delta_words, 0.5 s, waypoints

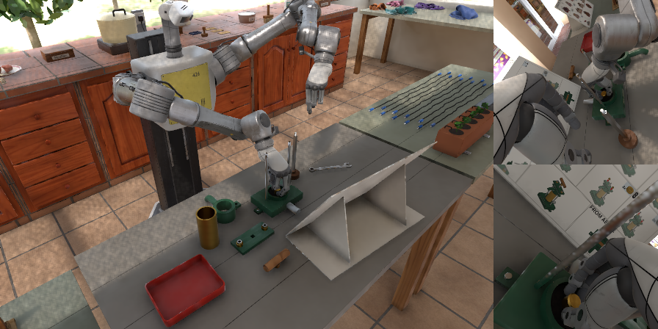R 85 713 881, -7 100 -5, 64 0 -77, 14, tips 16 35 134, 26 65 135, 7 66 135, -11 43 68. L 212 500 1066, 0 100 0, 34 0 94, 17, tips 15 -28 134, 17 -74 136, 7 -47 80, -11 -43 71. Base. Camera 765, -2 57 82, 100 3 0

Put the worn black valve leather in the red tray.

R left 16 up 28 away 18 tipaway 0 close 14t502514496i499493498m500494497r500501494 L right 0 close 1t500500500i500500500m500501500r500500500 B500500500
